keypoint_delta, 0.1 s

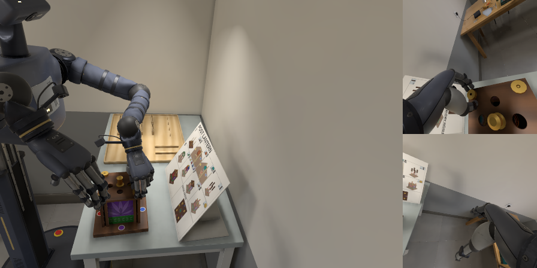R -211 400 418, 0 100 0, 96 0 -27, 96, tips 15 -12 123, 21 106 124, 4 106 125, -13 107 122, -28 104 102. L -154 647 688, -1 100 0, -56 0 83, 29, tips 15 -25 124, 24 -69 125, 6 -69 125, -10 -41 64, -22 -40 58. Base. Camera 817, 6 50 86, 99 -11 0

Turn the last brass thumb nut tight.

R500500499t500500500 L500500498490500482513500520t500498500i500502500m500502500r500501502l500500502 B500500500
